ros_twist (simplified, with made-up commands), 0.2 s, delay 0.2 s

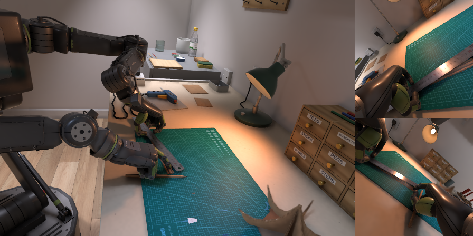R 582 134 -3, 16 20 -97, 62 74 26, 0, tips 33 78 95, 28 110 121, 5 41 64, -10 38 59, -22 38 55. L 466 294 6, 1 0 -100, -47 -88 0, 9, tips 17 -29 107, 18 -63 108, 6 -44 69, -10 -41 61, -21 -40 55. Camera 853 -239 400, -43 79 -44, 84 52 11

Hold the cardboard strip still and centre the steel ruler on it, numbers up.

right_twist: {linear: {x: 0.000, y: 0.000, z: 0.000}, angular: {x: 0.00, y: 0.00, z: 0.00}}
right_gripper: {position: 0.000}
right_thumb: {thumb_x: 0.000, thumb_y: 0.000, thumb_z: 0.000}
right_index: {index_x: 0.000, index_y: 0.000, index_z: 0.000}
right_middle: {middle_x: 0.000, middle_y: 0.000, middle_z: 0.000}
right_ring: {ring_x: 0.000, ring_y: 0.000, ring_z: 0.000}
right_little: {little_x: 0.000, little_y: 0.000, little_z: 0.000}
left_twist: {linear: {x: -0.001, y: -0.002, z: -0.008}, angular: {x: 0.00, y: 0.00, z: 0.00}}
left_gripper: {position: 0.000}
left_thumb: {thumb_x: 0.000, thumb_y: 0.000, thumb_z: 0.000}
left_index: {index_x: 0.000, index_y: 0.000, index_z: 0.000}
left_middle: {middle_x: 0.000, middle_y: 0.000, middle_z: 0.000}
left_ring: {ring_x: 0.000, ring_y: 0.000, ring_z: 0.000}
left_little: {little_x: 0.000, little_y: 0.000, little_z: 0.000}
